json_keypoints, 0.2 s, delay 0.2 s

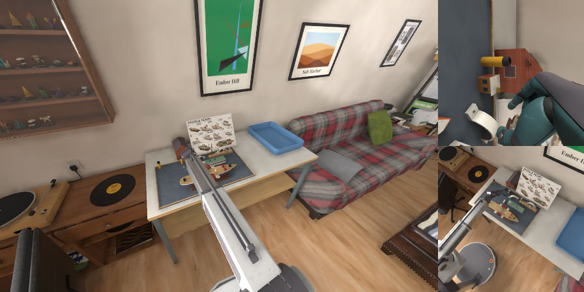R 924 46 87, 35 -59 -73, 86 52 0, 15, tips 15 24 122, 15 72 123, 6 36 87, -8 31 78, -18 32 70. Base. Camera 37 143 812, 77 -26 -58, -32 -95 0
{"arm": {"points": [882.1, 117.0, 174.6, 909.4, 37.2, 87.5, 939.3, 55.2, 87.3], "thumb": [14.6, 23.9, 121.9], "index": [15.1, 71.5, 123.0], "middle": [6.0, 36.2, 87.1], "ring": [-8.3, 31.2, 78.4], "little": [-18.0, 32.2, 70.3]}, "base": [0.0, 0.0, 0.000]}

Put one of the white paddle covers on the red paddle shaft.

{"arm": {"points": [886.3, 107.6, 167.2, 913.5, 27.8, 80.1, 943.4, 45.8, 79.9], "thumb": [14.8, 24.0, 121.9], "index": [14.9, 71.5, 123.0], "middle": [6.0, 36.1, 87.1], "ring": [-8.3, 31.0, 77.8], "little": [-17.7, 32.7, 71.2]}}
